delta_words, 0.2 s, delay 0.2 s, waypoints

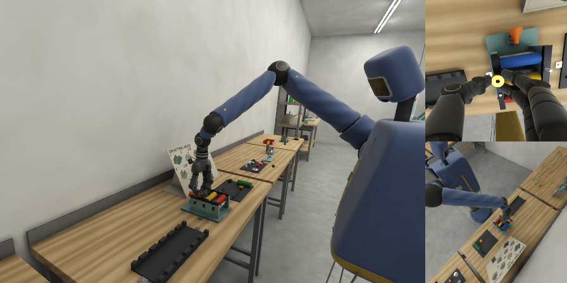R -35 473 982, 0 100 0, 66 0 75, 15, tips 0 -19 176, 15 19 178, -15 17 177. Base. Camera 1455, 1 21 98, 100 -5 0

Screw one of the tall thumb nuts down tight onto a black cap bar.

R away 3 cw 50 close 14t500522490i500480492m500484494 B500500500
